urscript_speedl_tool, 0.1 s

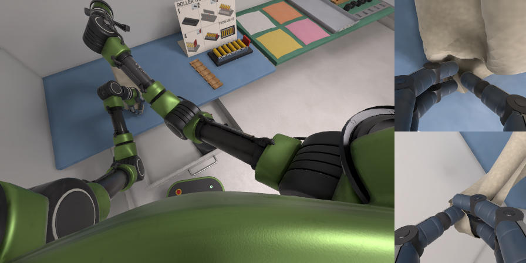R -374 363 626, -48 58 65, -20 66 -73, 0, tips 0 -3 142, 12 0 144, -12 2 145. L -333 728 465, -1 100 -2, 55 2 83, 2, tips 0 9 144, 12 -11 146, -12 -10 145. Base. Head -9 66. Camera 1544, 0 91 41, 100 0 0

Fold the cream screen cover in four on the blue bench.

speedl(in_tool([0.000, 0.000, 0.000, 0.00, 0.00, 0.00]), a=5) # right
rq_move(255) # right
set_thumb([0.000, 0.000, 0.000]) # right
set_index([0.000, 0.000, 0.000]) # right
set_middle([0.000, 0.000, 0.000]) # right
speedl(in_tool([0.000, 0.000, 0.000, 0.00, 0.00, 0.00]), a=5) # left
rq_move(251) # left
set_thumb([0.000, -0.027, -0.001]) # left
set_index([0.000, 0.018, -0.007]) # left
set_middle([0.000, 0.022, -0.003]) # left
set_base([0.000, 0.000, 0.00])
set_head([0.00, 0.00])
